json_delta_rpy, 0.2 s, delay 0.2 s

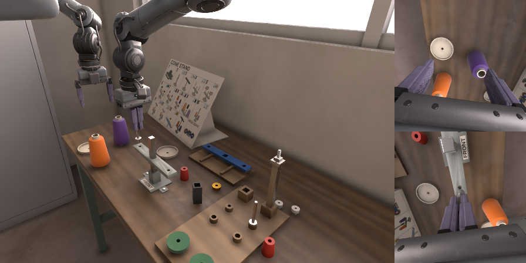R 283 104 171, 0 0 -100, -100 -4 0, 7. L 244 360 184, 0 0 -100, 99 -13 0, 94. Base. Camera -9 -592 528, 54 70 -46, 80 -61 1

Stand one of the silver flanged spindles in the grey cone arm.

{"right": {"position": {"x": 0.1, "y": -2.9, "z": 0.0}, "grip": 0.00}}
